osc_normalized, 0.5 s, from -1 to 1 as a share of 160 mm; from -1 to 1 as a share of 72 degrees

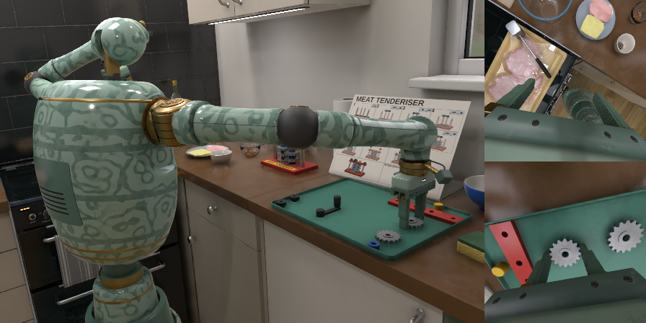R 351 -723 18, -1 0 -100, -96 27 1, 53. L 336 330 284, 29 0 -96, 0 -100 0, 110. Base. Camera -594 -989 446, 74 61 -27, 62 -78 -6

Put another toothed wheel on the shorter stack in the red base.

[0.180, 0.313, 0.316, 0.000, -0.003, 0.039, 0.11, 0.000, 0.000, 0.000, 0.000, 0.000, 0.000, -1.00, 0.000, 0.000, 0.000]
